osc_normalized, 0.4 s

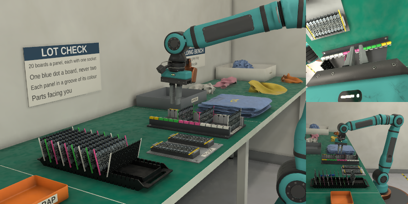R 456 224 135, 6 1 -100, 95 31 6, 14. Camera -524 1111 407, 77 -61 -20, -63 -78 -3

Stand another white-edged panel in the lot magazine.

[-0.288, 0.517, 0.003, 0.019, -0.062, 0.013, 0.75]
